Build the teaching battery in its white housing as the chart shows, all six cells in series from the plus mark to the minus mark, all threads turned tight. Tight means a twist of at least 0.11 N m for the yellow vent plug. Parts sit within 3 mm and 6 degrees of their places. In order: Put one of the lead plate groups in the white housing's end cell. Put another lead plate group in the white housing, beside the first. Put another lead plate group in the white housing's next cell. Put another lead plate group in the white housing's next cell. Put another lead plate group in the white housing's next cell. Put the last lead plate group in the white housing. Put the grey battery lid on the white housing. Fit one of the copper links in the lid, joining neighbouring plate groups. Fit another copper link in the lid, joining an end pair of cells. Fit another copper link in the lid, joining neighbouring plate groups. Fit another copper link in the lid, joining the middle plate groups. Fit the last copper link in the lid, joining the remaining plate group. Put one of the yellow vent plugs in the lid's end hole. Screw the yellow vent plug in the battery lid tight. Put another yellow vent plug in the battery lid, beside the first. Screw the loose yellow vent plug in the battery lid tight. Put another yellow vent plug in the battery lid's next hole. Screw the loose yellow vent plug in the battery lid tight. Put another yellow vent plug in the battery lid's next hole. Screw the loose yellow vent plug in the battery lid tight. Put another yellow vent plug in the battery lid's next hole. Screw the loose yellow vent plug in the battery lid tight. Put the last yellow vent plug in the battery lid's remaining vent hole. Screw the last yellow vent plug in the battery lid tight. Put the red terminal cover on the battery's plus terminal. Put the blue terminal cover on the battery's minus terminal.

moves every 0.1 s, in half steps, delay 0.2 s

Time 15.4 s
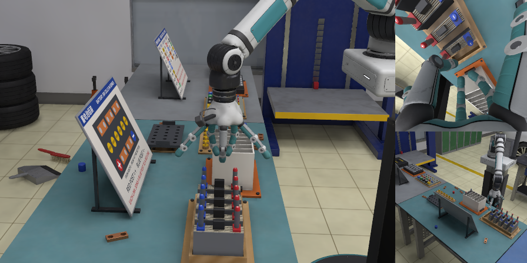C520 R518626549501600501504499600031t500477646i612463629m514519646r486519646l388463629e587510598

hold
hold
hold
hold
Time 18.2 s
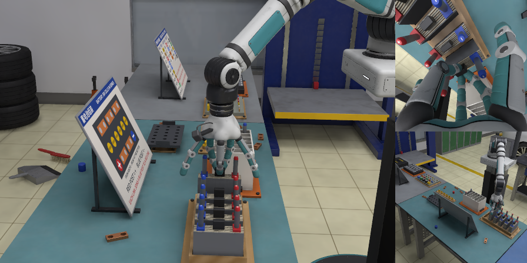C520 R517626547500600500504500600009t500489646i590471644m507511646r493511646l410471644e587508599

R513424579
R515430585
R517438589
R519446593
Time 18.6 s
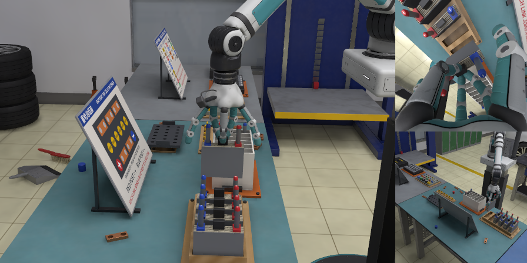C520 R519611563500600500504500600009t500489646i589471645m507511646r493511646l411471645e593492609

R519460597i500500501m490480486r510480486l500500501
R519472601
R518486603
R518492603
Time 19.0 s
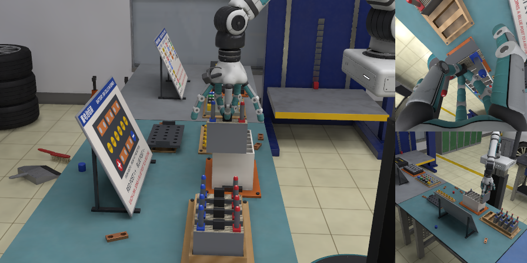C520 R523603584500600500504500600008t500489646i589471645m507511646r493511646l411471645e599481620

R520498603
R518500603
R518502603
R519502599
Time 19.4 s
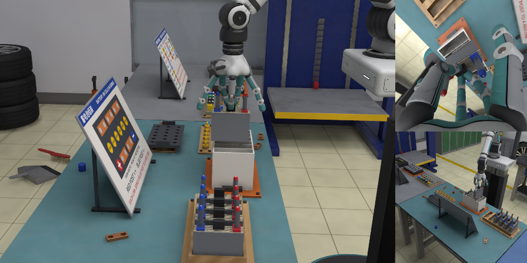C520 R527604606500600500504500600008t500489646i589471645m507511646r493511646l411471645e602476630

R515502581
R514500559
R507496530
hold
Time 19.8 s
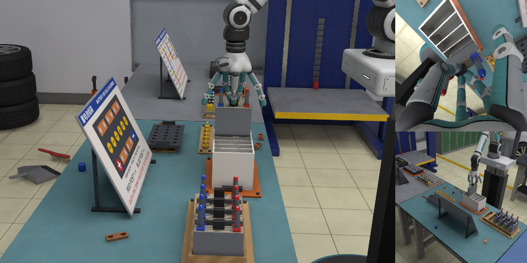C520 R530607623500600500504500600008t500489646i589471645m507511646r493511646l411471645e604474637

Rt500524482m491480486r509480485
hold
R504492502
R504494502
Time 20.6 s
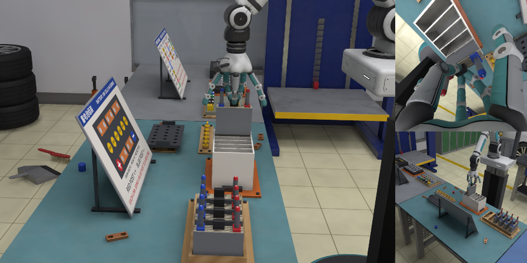C520 R530607624500600501504499600008t500489646i589471645m507511646r493510646l411471645e603474637

R504496502
R502498502m492480486r508480486
R502500502
R502502502
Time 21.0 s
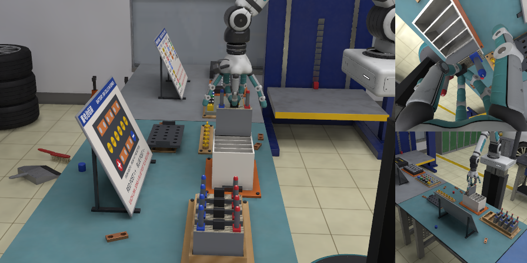C520 R530609624500600501505499600008t500489646i589471645m507510646r493510646l411471645e602475637

R502504502
hold
hold
hold
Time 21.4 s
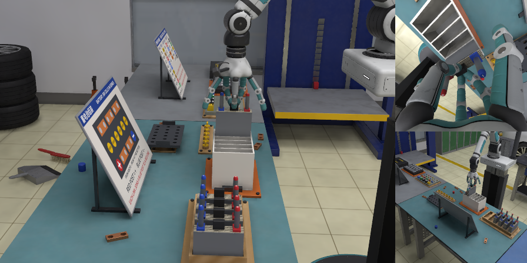C520 R530611624500600501504499600008t500489646i589471645m507510646r493510646l411471645e601476637

hold
R502514502
R502536502
R502548502
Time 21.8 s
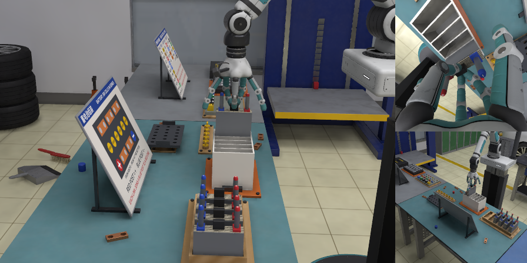C520 R530612624500600501504499600008t500489646i589471645m507510646r493510646l411471645e600476637

R502548502
R502548502m492480486r507479486
R502546502
R502542502
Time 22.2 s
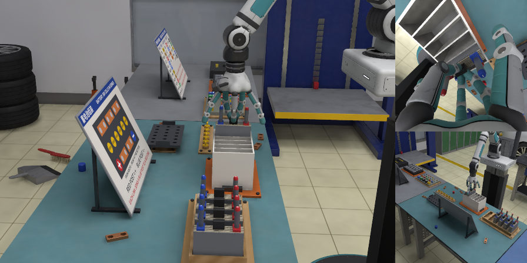C520 R530625624501600501505499600008t500489646i589471645m507510646r493510646l411471645e593482635

R502532502
R502514502
hold
hold
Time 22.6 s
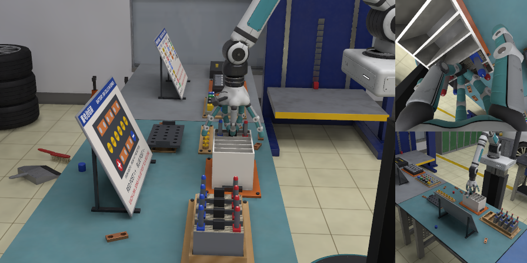C520 R530634624500600501505499600008t500488646i589471645m507510646r493510646l411471645e588487634

hold
hold
R502496500t500513492m496489494r504489494
Rt500499500m500499500r500499500
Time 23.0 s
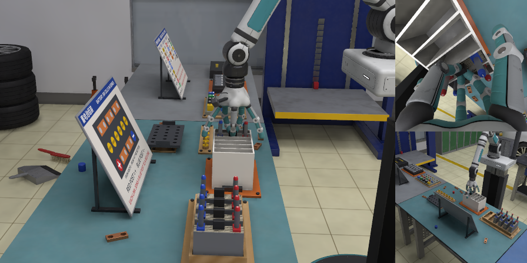C520 R530634624500600501504499600008t500488646i589471645m507510646r493510646l411471645e588487634

Rm500501500r500501500
R502494502m501501500r499501500
Rt500498500i504499498m501502500r499502500l496499498
R502496502t500494500i513496492m504505500r496505500l487496492
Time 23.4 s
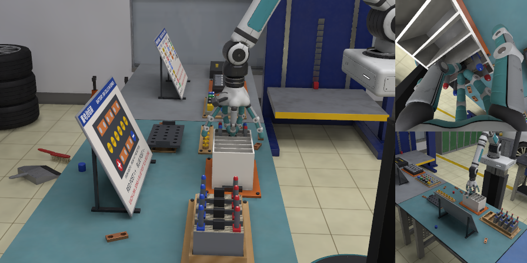C520 R530633624500600501504499600010t500488646i589471645m508511646r492511646l411471645e588487634

R502478502t500490500i518494489m505507500r495507500l484495490
R502458500i517495488m505506500r495506500l485495490
R502444488t500495501i511497491l489497492
R499446470i504499496l492498494
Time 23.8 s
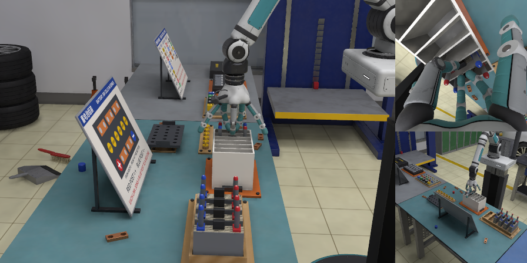C520 R530629624500600501504499600026t500479646i607465635m512517646r488517646l396466636e591485635

R492466436i507498494
R487486406l497499497
R486498391
R484498389i503499497l498499498
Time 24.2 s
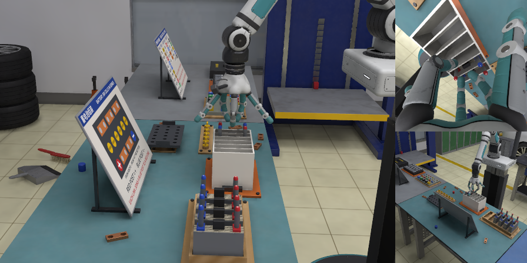C520 R528621611500600501505499600030t500477647i611464631m514519646r486519646l389464631e594483629

R486498391498500500500l497499497
R488498392
R488500392l499500499
R486502391l499499499
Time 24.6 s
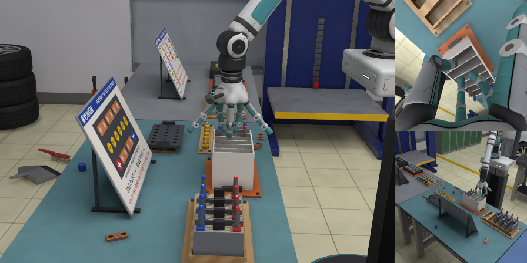C520 R524621586501600501504499600030t500477647i612464630m514519646r486519646l388464630e592489617

R486506391
R486512391l498499498
R486518393l499500499
R488522396
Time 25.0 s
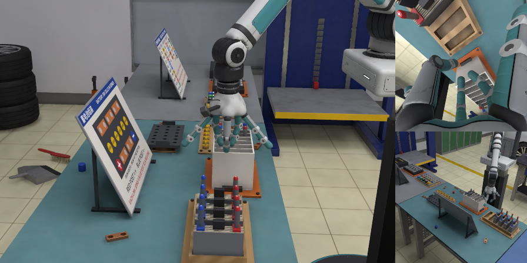C520 R521623561501600501504499600031t500477647i612464630m514519646r486519646l387463629e589499605

R487526402
R489528412
R492524432
R496516452
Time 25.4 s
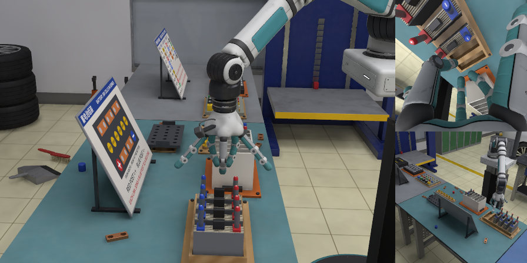C520 R518629539501600501504499600031t500477647i612464630m514519646r486519646l387463629e587516594

R499506478498498502500
R500500496
hold
hold
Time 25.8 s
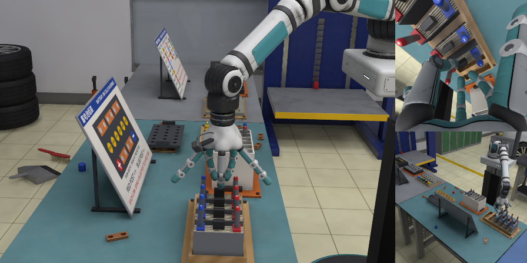C520 R517632532500600500504500600031t500477647i612464630m514519646r486519646l387463629e586522591

R500512502t500502500i501499499m499499501r501499501
R498526504t500506500m498497501r502497501
R500530504m497496500r503496500
R500524502t500506500m496495500r504495500
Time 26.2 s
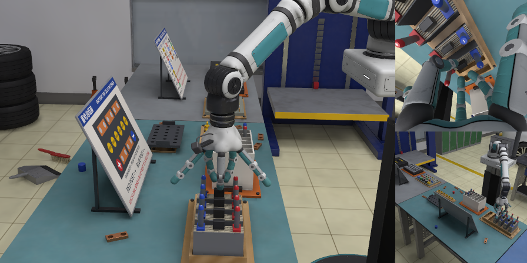C520 R516635533500600500504500600028t500479647i612463630m513518647r487518647l387463629e586525591

R502512502t500506500m496495500r504495500
Rt500506500m497495500r504495500
Rt500506499m496495499r504495499
Rt500503500m499498499r501498499
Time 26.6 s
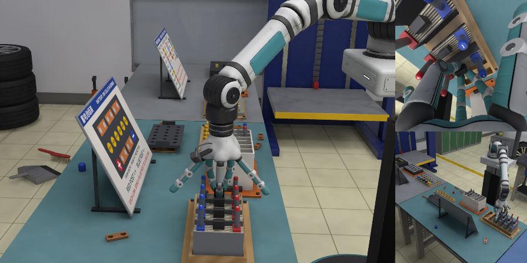C520 R516639533500600500504500600014t500487647i613463629m509513648r491513648l387463629e585527590

Rt500510494i499501501m494491494r506491494l503501502
Rt500519486i496502504m489484488r511484488l506502505
Rt500526480i493502506m486479483r514479483l506502505
Rt500524482i494502505r513480484l506502505
Ri494502505m487480485l506502505
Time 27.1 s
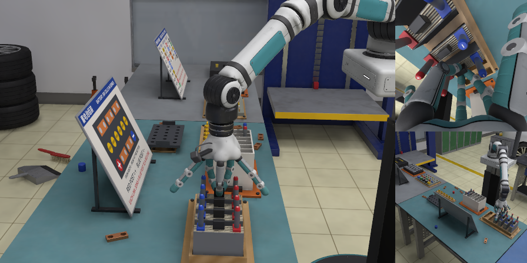C520 R516639533500600500504500600009t500489646i610464632m507511647r493511647l391465632e585527590

Ri494502505m488480485l506502505
Ri494502505r512480485l506502504
Ri496501503l506502504
Rl507502504
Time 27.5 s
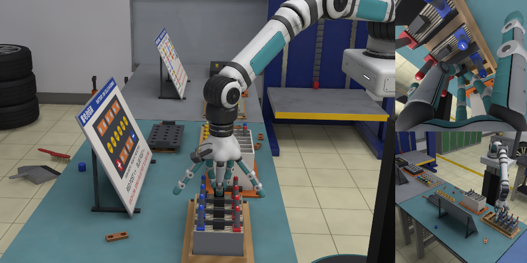C520 R516639533500600500504500600008t500489646i603467638m507511646r493511646l398467638e585527590

R502490502l507502504
R502470502
R502444504t500524482l505502503
R502420508500492500500
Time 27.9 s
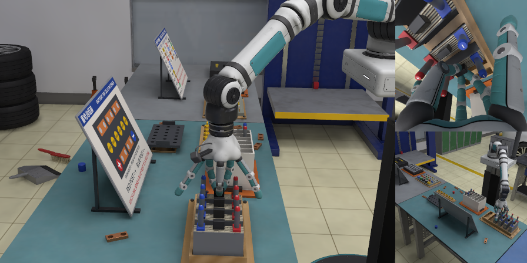C520 R516639533500600500504500600009t500489646i600467640m507511646r493511646l406469643e585526591

R503404518500478500500
R507410538500452500500
R510422558500430500500
R514436569500420500500m489479485r511480485
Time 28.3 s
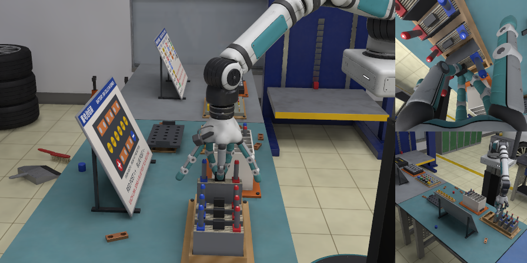C520 R516623535500600500491500600008t500489646i600467640m507511646r493511646l410471645e588512595

R514440569500416500500
R514446569500416500500
R514450571500416498500
R513456575502416498500
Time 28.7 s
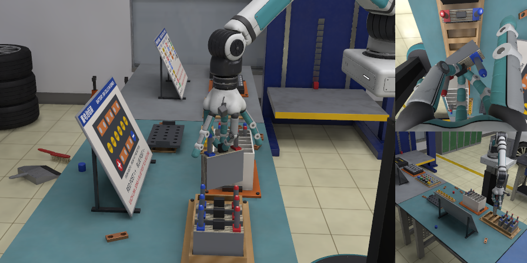C520 R519611550500600500436500576008t500489646i600467640m507511646r493511646l410471645e592497604

R513462575502416500500m490479485r510479485
R513472579500416500500
R515478581500416500500
R517486585502416500500
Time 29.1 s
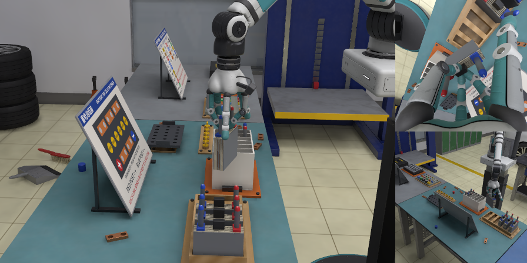C520 R521604565500600500403500523008t500489646i600467640m507511646r493511646l410471645e597487613

R515490585502416500500
R515494587500416498500
R515496585500416500500
R517498585502416500500
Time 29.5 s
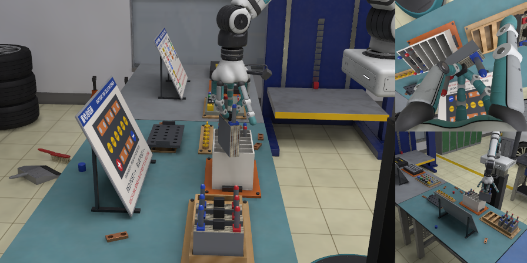C520 R524603583500600500408500460008t500489646i600467640m507511646r493511646l410471645e600480621

R517498585502416500500
R515500587500418500500
R515502585500420500500
R514502571502430500500
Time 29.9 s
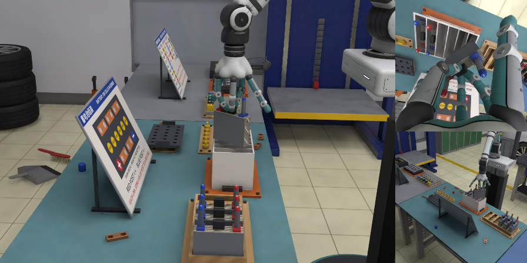C520 R527605602500600500450499414008t500489646i600467640m507511646r493511646l410471645e602476629

R510498554502444500500m491479485r509479485
R507494530500468500500
hold
hold
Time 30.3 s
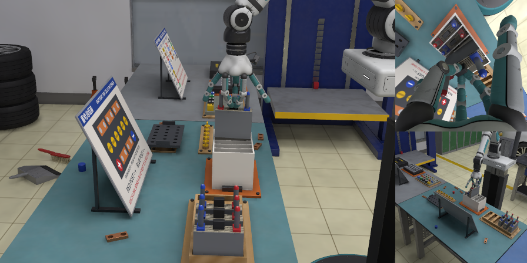C520 R530607616500600500495500400008t500489646i600467640m507510646r493511646l410471645e603475634

hold
R502494504
R502496504
R502498504
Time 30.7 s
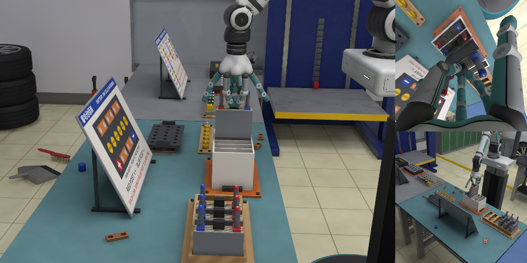C520 R530607616500600500496500400008t500489646i600467640m507510646r493510646l410471645e603475634

hold
R502496502
Rm491478485r508478485
R502496502
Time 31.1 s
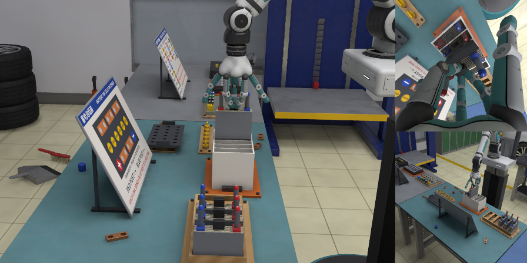C520 R530608616500600500496500400008t500489646i600467640m507510646r493510646l410471645e602475634

R502498502
R504504502
R502504502
R502500502
